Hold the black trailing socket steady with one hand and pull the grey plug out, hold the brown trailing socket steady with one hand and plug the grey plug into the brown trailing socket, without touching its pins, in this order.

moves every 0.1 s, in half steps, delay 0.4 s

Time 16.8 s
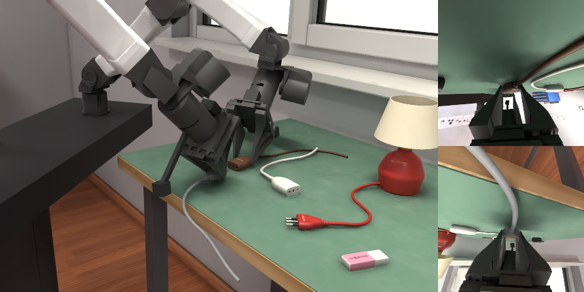C520 R499577449550557565423496563034 L515585462469564430588492454037

hold
hold
R502502504 L494502500
hold
R502500507500502500500
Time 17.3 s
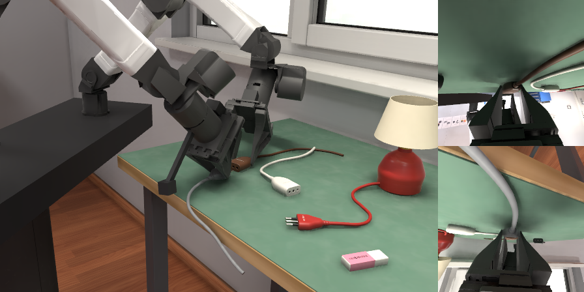C520 R501578451550558564423496563034 L515585462476563426592491463037

R505500515500504500500
R506502525501508499500
R508502530501510499500
R506500528501508499500
hold
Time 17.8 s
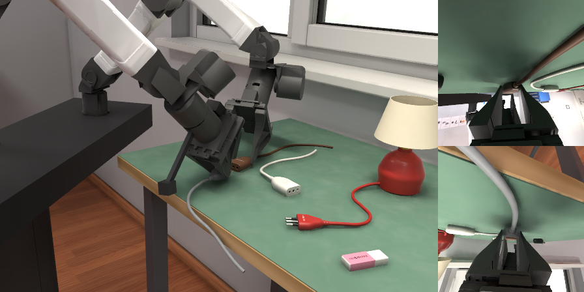C520 R501578451550558564423496564034 L515585461476563426592491463037

R506496511
hold
hold
hold
R504498507503500500500
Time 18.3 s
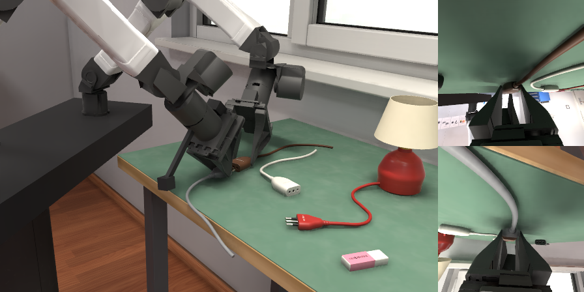C520 R502578456553558561427496568034 L515585461476563426592491463037

R506498508501500501500
hold
R506496508 L496504502
R507496510 L496512507504500501500
R510496515501500499500 L495520514509500503500
R518482522507498493500 L487520507507502507500
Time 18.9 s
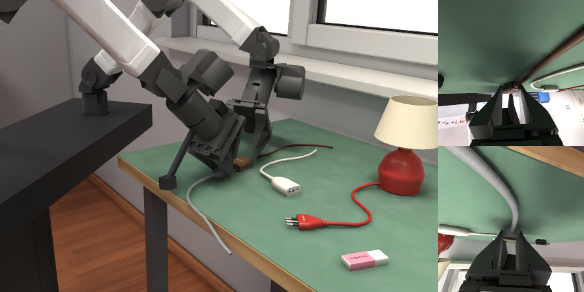C520 R502579457553558561427495568034 L515585461476563426592491463037

R525468526510498487500 L482518502506502508500
R523466525510498487500 L483516503
L485518505504500507500
L482518505
hold
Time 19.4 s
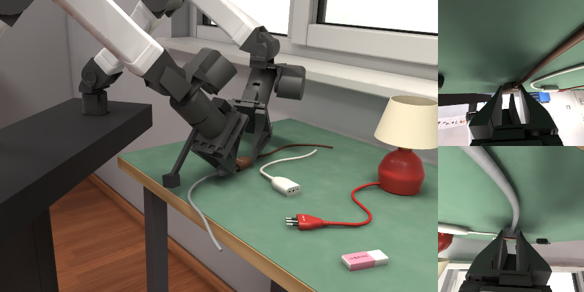C520 R504578458553558562427495568034 L515585461475564427592492462037

R522466526510498487500 L477518503504502510500
R528456537514496483500 L467516494500504514500
R534444551516494477500 L454512481498504520500
R541424567523490470500 L436512472496506527500
R545406584527486463500 L418512464494510533500
R531392604529470455500 L410510453489518529500
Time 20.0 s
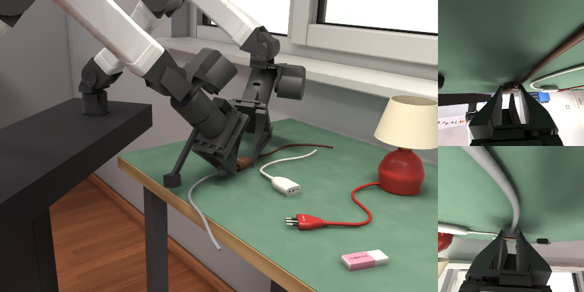C520 R504578459553558562427496568034 L515585461476563426592492462037

R523382618531460450500 L402506446487522529500
R552376593538488457500 L398504453491508544500
R574374570544516465500 L396504462496494560500
R546378591539492459500 L395506450491508544500
R518382611531462450500 L394506441487524529500
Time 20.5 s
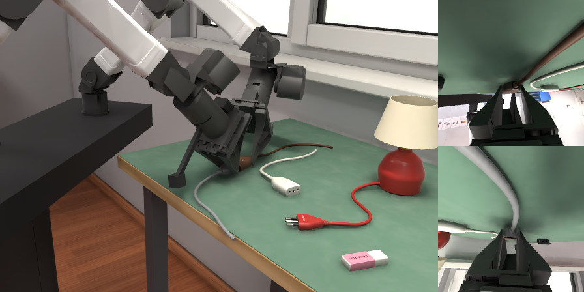C520 R506578461553556563424498565034 L514585461475563426591491461037

R543378588536484454500 L394504449488514541500
R570376563543512464500 L391502458493498560500
R543382585539490459500 L393504448490508548500
R517384610531462450500 L395504439485524530500
R542380587536484454500 L393502448487512543500
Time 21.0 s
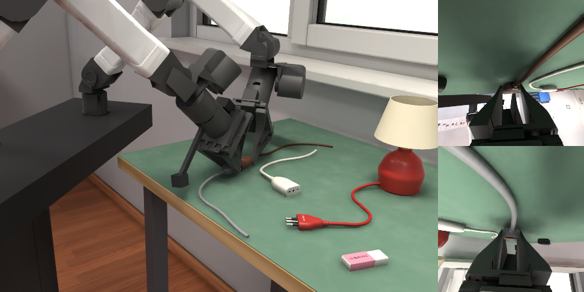C520 R507577461554556563424499565034 L515585462476563427592490461036

R567376563543514464500 L390500456493496560500
R542380587539490459500 L391504449490508548500
R514384610533462451500 L392506442487522531500
R542380587536484454500 L393504450488512544500
R568376562543514464500 L390504459493496560500
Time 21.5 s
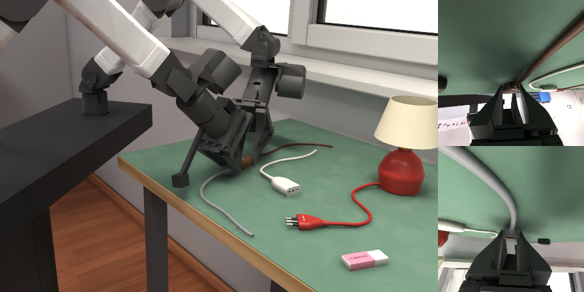C520 R507577461554556563426497567034 L515585462476563426592492462036

R543380585539490459500 L393504450490508548500
R516382609531462453500 L395506442487522531500
R542376584534484455500 L393504450488512544500
R567374558542514465500 L391502458493496560500
R543380580537492461500 L394504449488508547500
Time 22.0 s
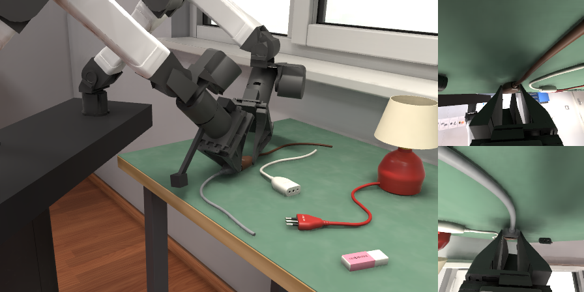C520 R507578461555556562427496568034 L515585462476563426593492463036

R520384604530462451500 L397506440485522530500
R545378581534484455500 L395504448490512543500
R569374555543516464500 L394502457493496560500
R550378572539498462500 L395502450491504550500
R527382597533472454500 L398504442487518534500
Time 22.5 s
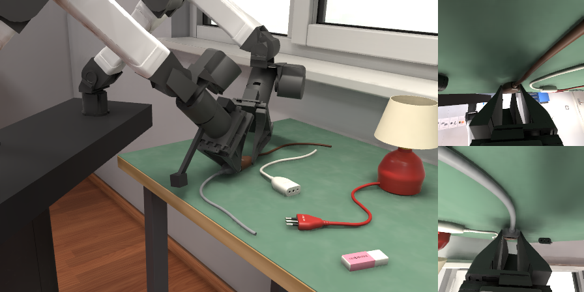C520 R507577462554556563425497567034 L514585462475563427592491462036

R536382587533480454500 L397504446487514540500
R553378572537498461500 L397502452490506548500
R550380575537496461500
R545380581536490457500 L397502449488508544500
R543378582536488457500 L397502449490510543500
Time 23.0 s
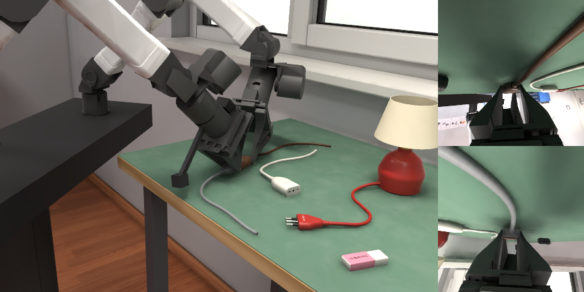C520 R507577462554556563425498566034 L514585462475563427592491461036

L397504449
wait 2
R530418553525492471500 L427504464492506531500
R516454526514494483500 L457506478498504520500
R506482508506498494500 L476506491500502511500
R498506496499500501522 L492506500502502504520
R497508494499500501500 L494508500503500503500
R496506499499500501500
R497504500
L493506499
R499498499 L493502499500502503500
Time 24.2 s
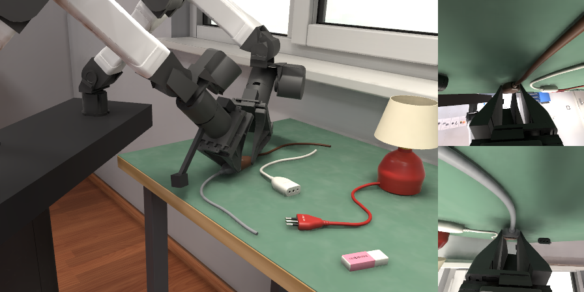C520 R507578461553557563426496567038 L515585463476564427592491462038

R496492499 L496494499
R493480496 L497480500
R494460489 L500462506
R485434483 L508436518
R478418474 L518414533
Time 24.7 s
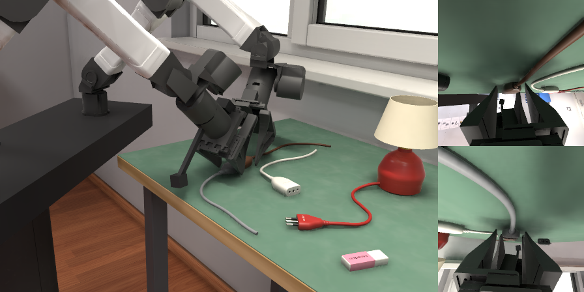C520 R506578461553557563426496567056 L515585463476564427592492462056

R466414460 L525408549
R461422452 L524416556
R461442454 L518434550
R469462465 L512450539
R480482481 L506474522
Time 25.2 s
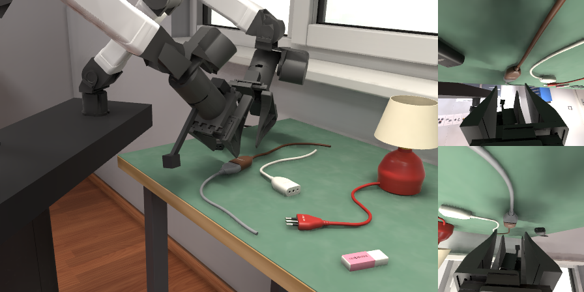C520 R503566457553557562426496567056 L516573468474564428592494461056

R491492492
hold
hold
hold
hold
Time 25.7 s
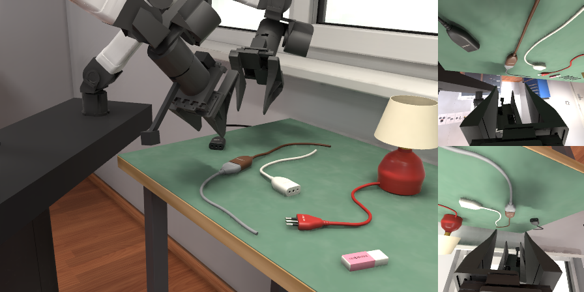C520 R496556450553558562426496567056 L519561477475564427592492461056

hold
hold
hold
hold
hold
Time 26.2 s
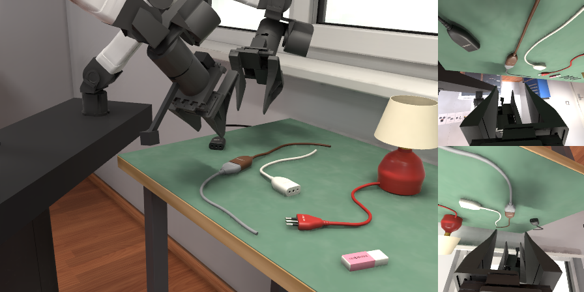C520 R496556450553558562426496567056 L519561477475564427592492461056

hold
hold
hold
hold
hold
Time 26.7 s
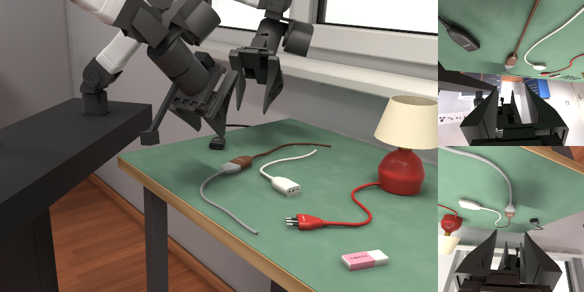C520 R496556450553558562426496567056 L519561477475564427592492461056

done
